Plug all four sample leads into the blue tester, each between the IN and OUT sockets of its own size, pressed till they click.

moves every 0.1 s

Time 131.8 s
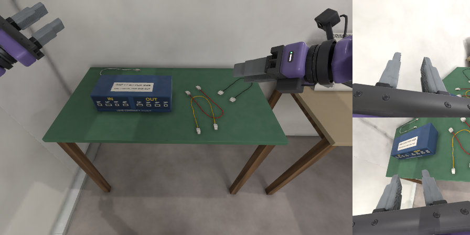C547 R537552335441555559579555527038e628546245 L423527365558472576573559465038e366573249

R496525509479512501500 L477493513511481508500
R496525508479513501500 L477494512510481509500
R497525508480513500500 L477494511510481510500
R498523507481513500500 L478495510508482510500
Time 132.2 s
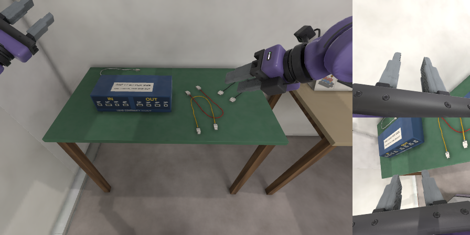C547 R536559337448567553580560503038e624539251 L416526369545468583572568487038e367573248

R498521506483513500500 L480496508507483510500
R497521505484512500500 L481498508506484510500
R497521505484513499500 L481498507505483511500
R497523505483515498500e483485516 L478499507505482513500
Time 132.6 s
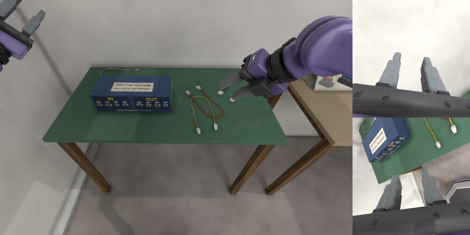C547 R535568340457578545578557476038e619533255 L408524372531465589562578509038e366571248

R498523505483516497500 L477501507503481514500
R497524504484517497500 L476502507503481515500
R497523503484518497500 L478503509501481514500
R497524503485519496500 L479506511499482514500
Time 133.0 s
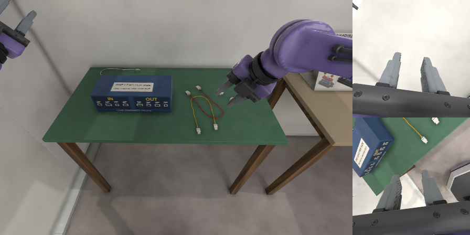C547 R534576341468588536572547449038e612528261 L400525374516467593544587524038e366570247

R497523502485519496500 L483512515495484512500
R497523503486519495500 L486518520491486511500
R497522502487519495500 L492526526486488509500
R497522501488519494500 L497532529482491507500
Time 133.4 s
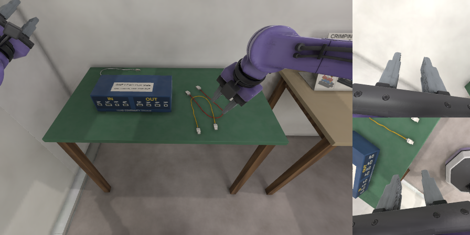C547 R533584342481595526560533427038e602522266 L395532382504479598528594519038e367568251

R497520501490519494500 L505539531478494505500
R497518500491518493500 L511544531476496503500e507492530
R497517500492517493500 L516546529475498502500e509493531
R497516500493516493500 L520548525475500501500
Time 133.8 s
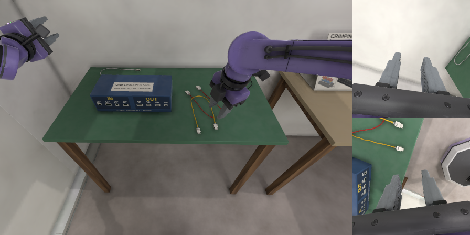C547 R532591342494598518544519412038e592518271 L399547392500507600524597493038e369565261

R497515500494515494500 L524547521476501501500
R497514499495515494500 L528547517476503502500
R497513498496515494500 L532547513476504502500
R497513499496515493500 L535547510476505501500
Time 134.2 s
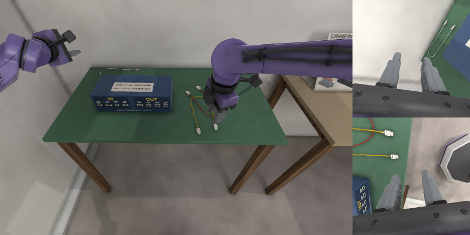C547 R531596342504599513528511405038e582516274 L409564398503535593522591465038e373562271

R496513499497514493500 L538546506476506501500
R496513499497513493500 L540544503476508500500
R496512499498513493500e476501508 L543543499477509500500
R496511499499513493500e476502507 L546542496478510499500e519498527
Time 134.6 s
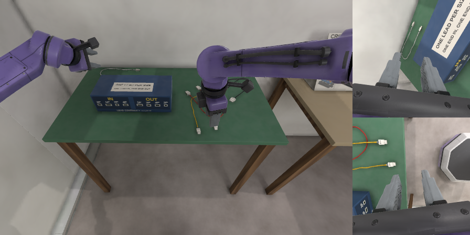C547 R529600342514599508513506401038e573515277 L423579399511560579517577439038e380559280

R496510498499513492500 L549541492478511499500e520500525
R495510498500513492500 L551539489479512498500
R495510498500512493500 L553536486479513496500
R495510498501512493500 L555533483480514495500
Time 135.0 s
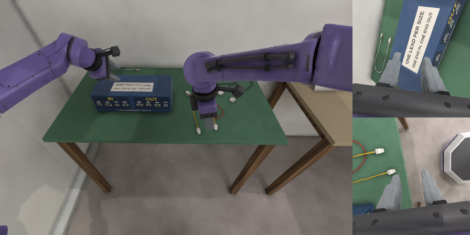C547 R528604341524597505498505400038e564516279 L441593396523577559509559420038e387559289

R496509498501512493500 L557530481481514495500
R495509498501512493500 L559528479482515494500
R494508498502511493500 L559525477482515493500
R494509498502511493500 L560522475483516491500
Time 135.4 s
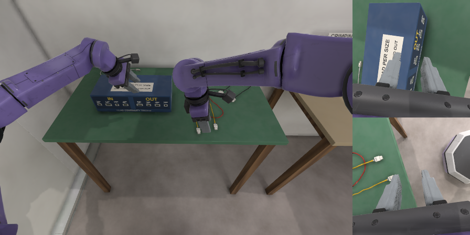C547 R526607340533594502484508402038e555517280 L461602388537586535497539408038e395560297

R494508498503510493500 L560518473484516490500
R494508498503510493500 L561516472485516490500
R494507498503509493500e481507503 L559514472485515489500
R494506498503509494500e485508504 L556511473486514489500
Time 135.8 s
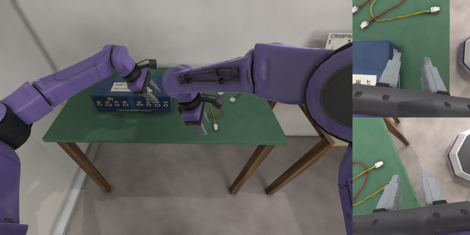C547 R524610340541591501474513404038e547519280 L482608379552584511483523404038e404564303

R495505498502507495500e492508505 L544508478489511491500
R497504499502505497500e496506505 L531506484493508494500
Re499504504 L516503492496505497500
L507501496
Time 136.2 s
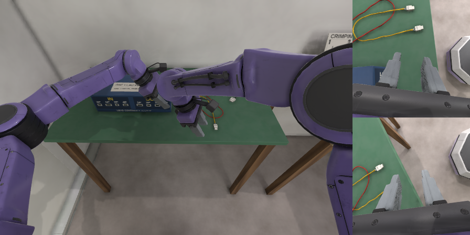C547 R523611340544590500469516406038e545521282 L492610374559581498475516404038e411567306

hold
hold
hold
B500500503
B500500512
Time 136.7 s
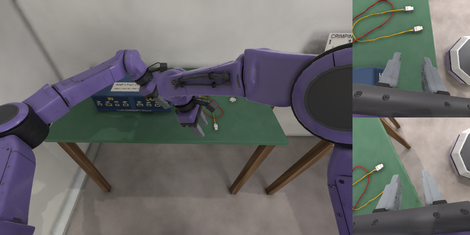C547 R523611340544590500469516406038e545521282 L493610374559581498475515405038e411567307

B500500527
R498500500500500499500 L498500500 B500500542
B500500555
L497500500 B500500566
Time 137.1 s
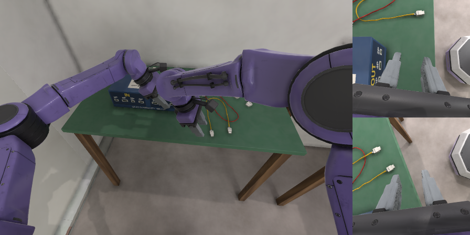C547 R523611340545589500469516406038e546522281 L492610374559581498475515404038e413567309

L498500499 B500500574
R499499499 B500500579
L499499499 B500500582
B500500582
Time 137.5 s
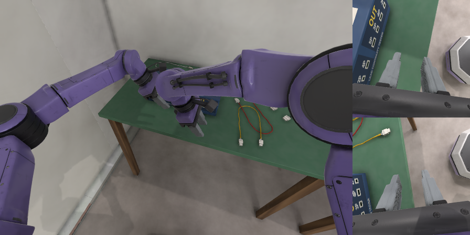C547 R522611339545589500469516406038e546522280 L492610373559581498475515405038e413567309

L500499500500499500500 B500500578
R500500500 B500500572
B500500563
B500500553
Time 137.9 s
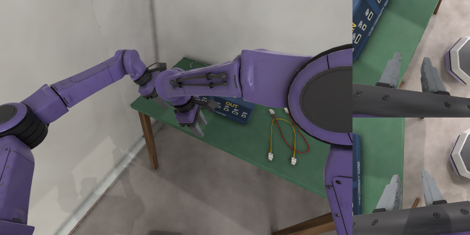C547 R522611340545589500469516406038e545522281 L492610374559581498476515404038e413567308

B500500539
R502500500 L502500500 B500500525
hold
R503500499 L503500500500501500500 B505500501
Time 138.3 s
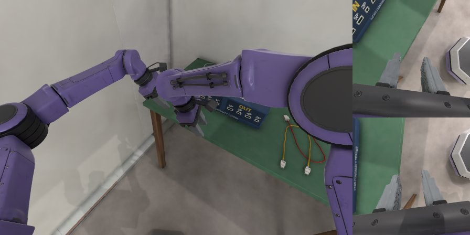C547 R523611340545589500469516406038e544522282 L493610374559581498476516404038e411567307

B512500495
B522500493
R500502503 L500503502500500500500 B530500490
L500502502 B539500489
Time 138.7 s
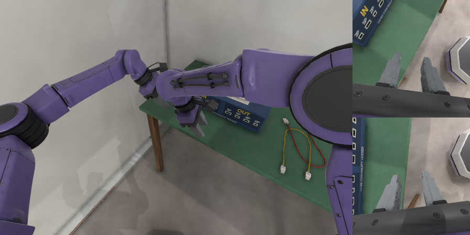C547 R523611340545589501469516406038e544521280 L493610374559581498475516405038e411567305

B546499486
L501500501 B553499484
B559499482
B565499483
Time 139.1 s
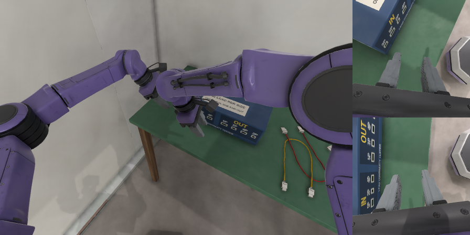C547 R523611340545589501469516406038e544522279 L493610374559581498475516405038e410567303

B570499480
R501500501 L501501501 B574499479
B576498478
B577498477
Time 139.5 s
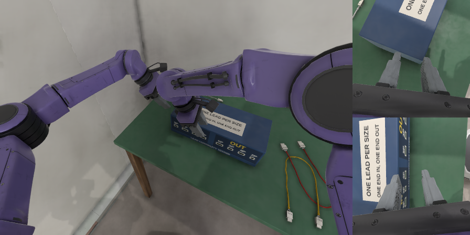C547 R523611339545589500469516406038e544521278 L493610374559581498475516405038e410567302

B578498478
B577499480
B576499479
B573498479
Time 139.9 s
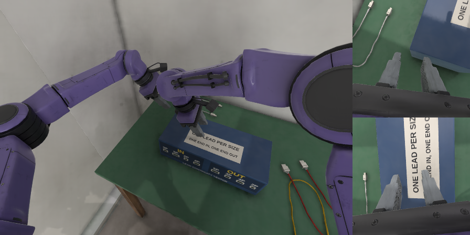C547 R523611339545589500469516406038e544521278 L493610374559581498475516405038e410567302

B570498479
B564499482
R500500499 L500499499 B559499485
B552499485
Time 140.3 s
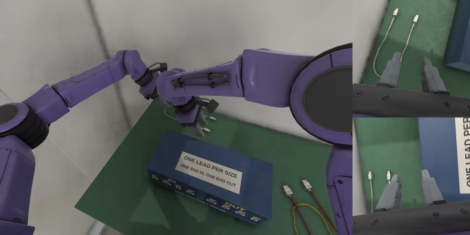C547 R523611339545589500469516406038e544521279 L493610373559581498475516405038e410567303

B546499487
L500499499 B538499490
B530500492
B521500495
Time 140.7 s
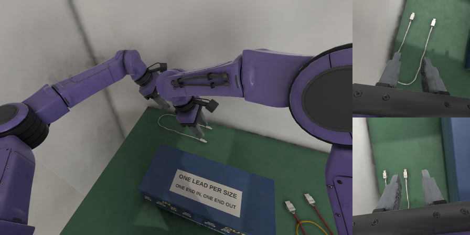C547 R523611339545589500469516406038e544521280 L493610373559581498475516404038e411567305

B512500497
hold
hold
hold
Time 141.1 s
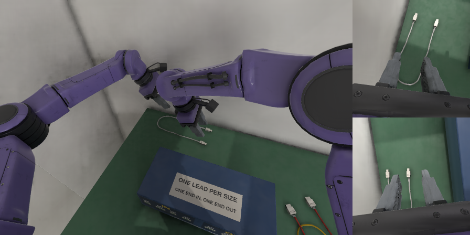C547 R523611340545589500469516406038e544522282 L493610374559581498475516405038e411567307

hold
hold
R504512508500499500500e508510511 L499497498
R507524515500498500500e510519519 L498493494500501500500
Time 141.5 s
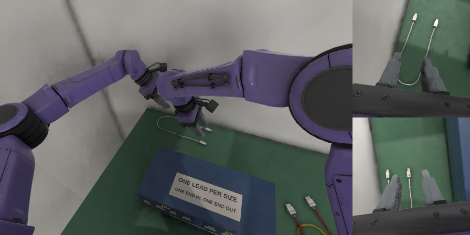C547 R523613341545589501469516406038e545522282 L493610373559581498475516405038e411567307

R510539522500497500500e508529526 L498489492
R509547523500497500500e501533524 L499488493
R508550520500497500500 L499488494
R505548515500497500500 L500488495
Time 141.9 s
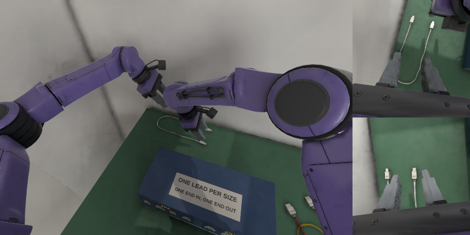C547 R526628348545589501472515405038e546533291 L492606371559581498474516405038e409565305

R503537510 L500490496
R501526505e501518509 L501492498500501500500
R501514502e504510506 L500496499
hold
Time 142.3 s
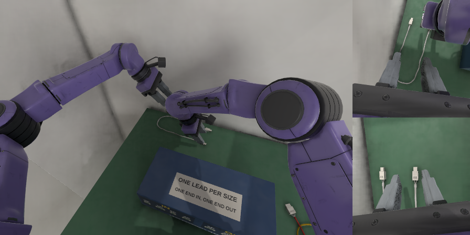C547 R527638350545589502474515405038e546541295 L492603370559581497473516405038e408564305

hold
hold
hold
hold
R499512500501500501484
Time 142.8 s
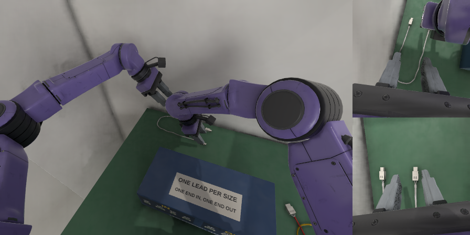C547 R527638350545589502474516405038e546541295 L492604370559581497473516405038e408564305

R499522500
R499527500
R500520501500499500500e501514505
R500511500e504509504
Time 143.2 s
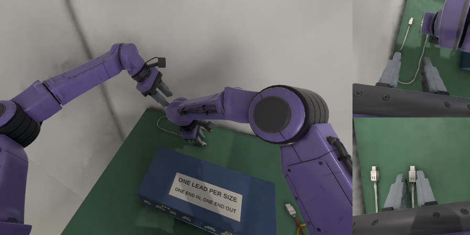C547 R527646350544590503474516405022e545545297 L492604370559581497473516405038e408564305

hold
hold
hold
hold
R500501499500500500478
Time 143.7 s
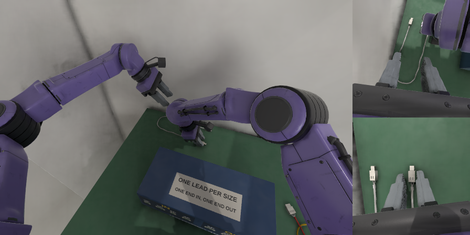C547 R527646350544590503474516405022e546547297 L492604370559581497473516405038e408564305

hold
hold
R501501500
R503498498 L507505500
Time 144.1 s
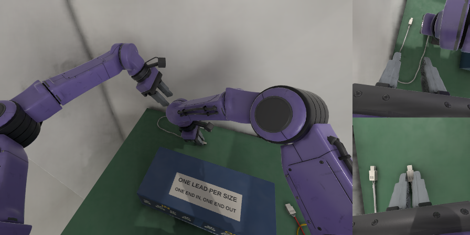C547 R527646350544590503474516405011e546546297 L492604370559581497473516405038e408564305

R506493494 L517513499
R510488489 L531524499
R512486485 L542532498
R513488482 L548537498
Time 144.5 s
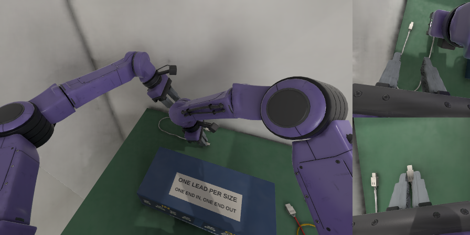C547 R530642346544590504474516405011e549541296 L503612370559581497473516405038e414567308

R514491482 L551539498500499500500
R514492482 L551540497
R514492483 L552540496
R513493483 L551539496
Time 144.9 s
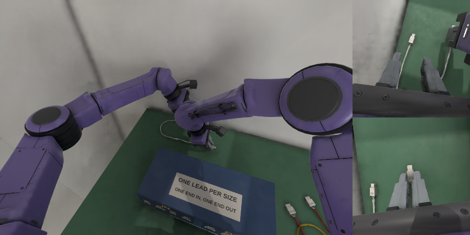C547 R535640340544590504474516405011e552534293 L520626369559581497474515405038e427573311

R512493484 L550537496
R510494487 L542532497
R508496490 L531523498
R505498494 L518514499
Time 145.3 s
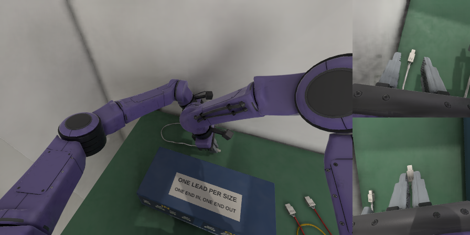C547 R538638336544590503474516405011e555530290 L534636368559581497474515405038e441579311

L508506500
L503502500
hold
hold
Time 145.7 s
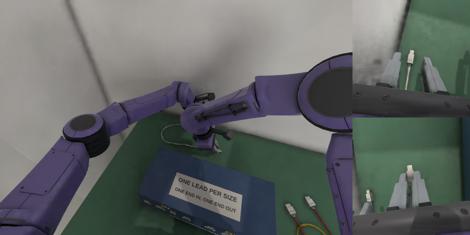C547 R538638335544590503474516405011e555529290 L536637368559581497474516405038e444580311

hold
hold
hold
hold
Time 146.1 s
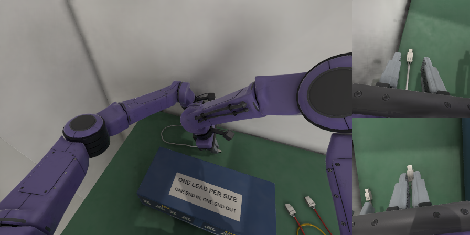C547 R538638335544590503474516405011e555529290 L536637368559581497474516405038e444580311

hold
hold
hold
hold
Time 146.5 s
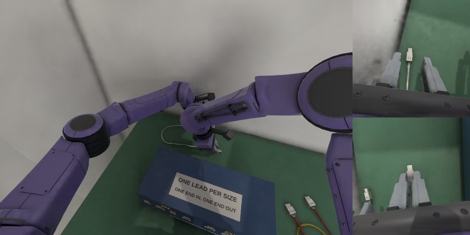C547 R538638335544590503474516405011e555529290 L536637368559581497474516405038e444580311

L503505501499494500484
L506510502499488500500
L509517503498482500500
L509519503499482500500
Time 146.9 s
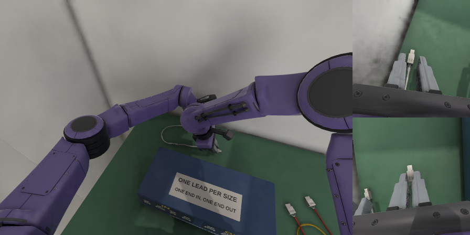C547 R538638335544590503474516405011e555529290 L538641369559581504488514402022e444581311

L507519502499486500500
L504515501
L501509500
hold
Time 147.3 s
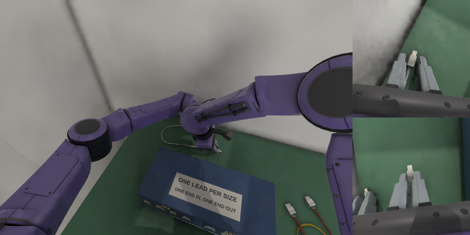C547 R538638335544590503474516405011e555529290 L539645369558581509497514401022e445584311

hold
hold
L500501500500500500478
hold
hold
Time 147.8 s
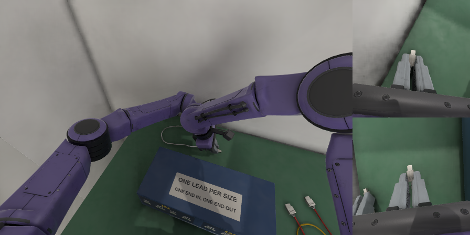C547 R538638335544590503474516405011e555529290 L539645369558581510497514401011e444584311

L500502500
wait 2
R500486498500498500500e507492495 L497486500500498501500
R500472496500495500500e511483488 L494470500500495501500
R501456494500491499500e515474480 L491450500500493500500
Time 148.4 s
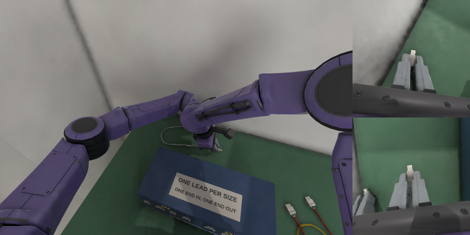C547 R538634334544590504476516404011e557527288 L538642369557581511499514401011e442581311

R501450492500489499500e516471476 L487442499500491499500
R502448490499485498500e519470473 L482439500499487499500
R504449490499483498500e522472471 L477441502499484499500
R505452489499480498500 L474444503499482500500
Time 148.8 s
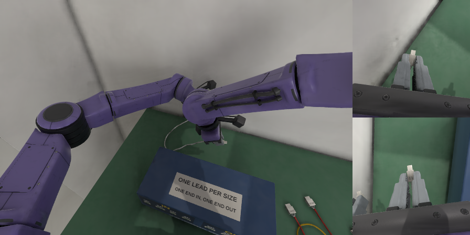C547 R539616332544589512493516402011e563516280 L533621369556581519514513402011e433570312

R506454489499479498500 L473447503499481499500
R506457489499478498500 L473449502499481499500
R506459490499478498500 L472452502499481499500
R506463491499478498500 L471456501499481500500
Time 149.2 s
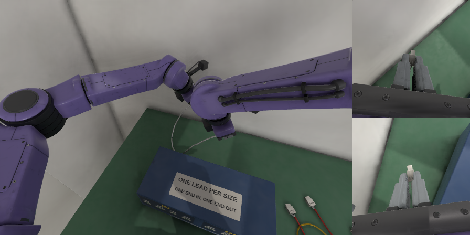C547 R541601328541588522519515403011e573509269 L523603370552580531536512407011e423558310

R507466493500478498500e533495477 L470461500499481500500
R508471494500478498500e534499481 L469466498499481500500
R509474495500478498500e535503483 L468470496499481499500
R509477496499478498500e534506485 L467474495499480499500
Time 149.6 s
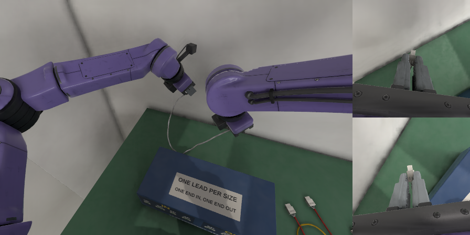C547 R543590326536588532544515412011e585508261 L512591370544580541556511418011e415550305

R509479497499478498500e537513489 L467477495499480499500
R508482498499479498500e539518494 L468480494499481500500
R508485499500481498500e535519495 L470482495499483500500
R507488499500486499500e525514495 L477486496499487500500
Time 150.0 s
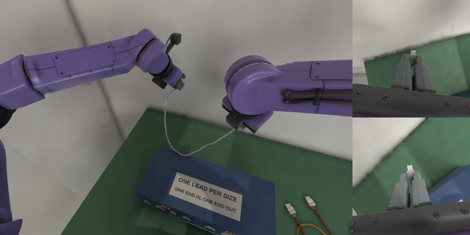C547 R546583325528587540566513426011e598514258 L501583368534580549574510433011e408544301

R505492499500490499500e516509494 L484491497499491500500
R502495499 L491495498
hold
hold
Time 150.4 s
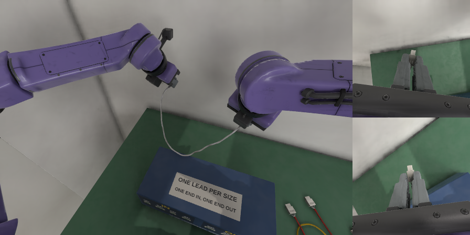C547 R548581325525587542572512432011e602516256 L497580367530580551579509439011e406542299

R500500501500500500500
R500500500
hold
hold
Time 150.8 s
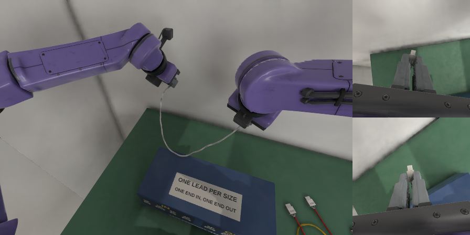C547 R548581325525587542573512432011e602516256 L497580367530580551579509439011e406542299

hold
hold
hold
L500500500
